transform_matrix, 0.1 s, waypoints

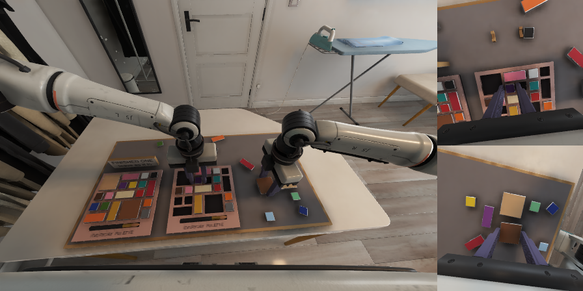R 370 -166 832, 0 0 -100, -99 -16 0, 57. L 386 72 836, 0 0 -100, 8 -100 0, 32. Base. Head 0 50. Camera 147 0 1303, 64 0 -77, 0 -100 0
right matrix: 0.157 -0.988 0.000 0.370 -0.988 -0.157 0.000 -0.166 0.000 0.000 -1.000 0.832; gripper: 0.057
left matrix: 0.996 0.085 -0.001 0.386 0.085 -0.996 0.004 0.072 -0.001 -0.004 -1.000 0.836; gripper: 0.032
base: 0.000 0.000 0.000
head: 0.001 0.871

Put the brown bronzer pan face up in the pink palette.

right matrix: 0.154 -0.988 0.000 0.370 -0.988 -0.154 0.001 -0.165 -0.001 0.000 -1.000 0.836; gripper: 0.051
left matrix: 0.996 0.087 -0.002 0.386 0.087 -0.996 0.004 0.072 -0.002 -0.004 -1.000 0.836; gripper: 0.031
head: -0.003 0.865
